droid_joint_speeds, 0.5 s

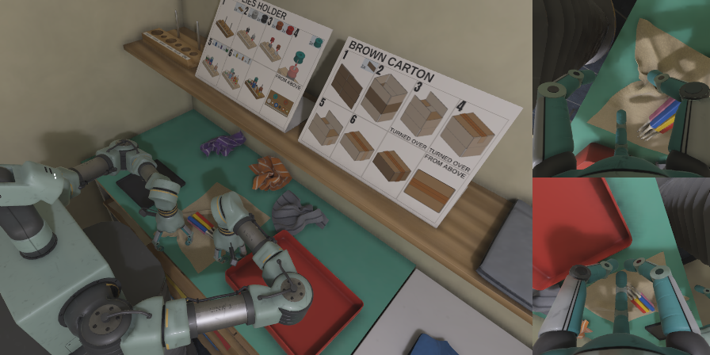R joints 86 36 -85 121 -130 115 109, 415 -135 100, 0 0 -100, -46 89 0, 10, tips 0 -13 147, 11 7 147, -11 7 147. L joints 70 26 -81 128 -147 126 118, 345 77 35, -3 0 -100, 45 89 -2, 83, tips 0 50 146, 43 -24 146, -43 -24 147. Torso joints 294. Base. Camera 47 -579 1043, 53 46 -71, 70 -71 6

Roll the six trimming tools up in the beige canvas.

[0.00, 0.00, 0.00, 0.00, 0.00, 0.00, 0.00, 0.93, 0.000, 0.000, 0.000, 0.000, 0.000, 0.000, 0.000, 0.000, 0.000, 0.00, -0.01, 0.00, 0.02, -0.01, 0.01, 0.02, 0.32, 0.000, 0.012, 0.000, 0.008, -0.004, 0.000, -0.008, -0.003, 0.000, 0.000, 0.000, 0.000, 0.000]
